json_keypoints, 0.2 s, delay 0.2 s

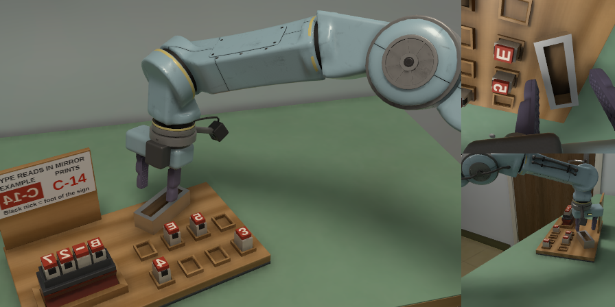R 717 -262 880, 8 16 -98, 90 -43 0, 50. Base. Camera 519 396 1397, 13 -83 -55, -99 -15 0
{"arm": {"points": [708.0, -280.9, 998.6, 685.6, -246.4, 880.5, 748.8, -276.8, 880.5]}, "base": [0.0, 0.0, 0.000]}

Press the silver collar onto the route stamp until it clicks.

{"arm": {"points": [705.6, -288.7, 993.5, 683.2, -254.6, 875.3, 747.2, -283.4, 875.7]}, "base": [-0.1, -0.1, 0.000]}
